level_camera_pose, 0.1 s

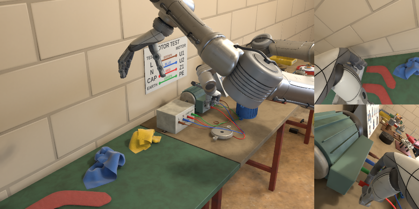R 286 774 1664, -9 99 8, 64 0 76, 0, tips 18 42 121, 19 62 123, 7 48 68, -11 46 60. L -50 321 965, 0 100 0, 100 0 -7, 104, tips 9 10 133, 25 -112 135, 6 -113 135, -11 -113 131. Camera 833, -1 41 91, 100 2 0
R572693666491599508564500576000t500500500i500500500m500500500r500500500 L487580491500600500600500493104t500500500i500500500m500500500r500500500

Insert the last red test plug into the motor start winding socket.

R571693666491599508564500576000t502530483i507469477r500499501
